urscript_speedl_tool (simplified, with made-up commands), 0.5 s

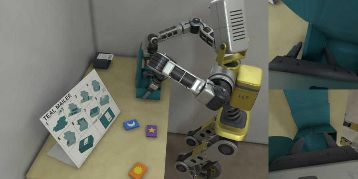R 118 876 1358, -1 100 -9, 99 0 -12, 66. L 71 928 1155, -49 87 8, 15 0 99, 76. Base. Camera 960, 0 62 79, 100 0 0

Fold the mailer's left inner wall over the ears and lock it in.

right: speedl(in_tool([0.000, 0.000, 0.000, 0.00, 0.00, 0.00]), a=5)
right: rq_move(102)
left: speedl(in_tool([-0.009, -0.040, 0.015, 0.02, 0.00, 0.00]), a=5)
left: rq_move(206)
set_base([0.000, 0.000, 0.000])
